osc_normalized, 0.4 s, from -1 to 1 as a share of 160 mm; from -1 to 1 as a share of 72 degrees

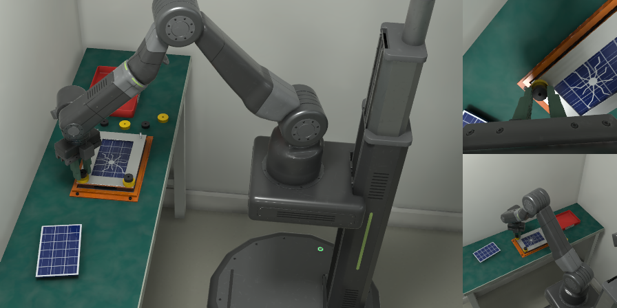R 610 82 57, 0 0 -100, -61 -79 0, 23. Base. Camera 167 1401 1376, 3 -74 -68, -100 -8 4

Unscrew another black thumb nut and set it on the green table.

[-0.002, 0.002, 0.001, 0.001, 0.000, 0.718, 0.68, 0.000, 0.000, 0.000]
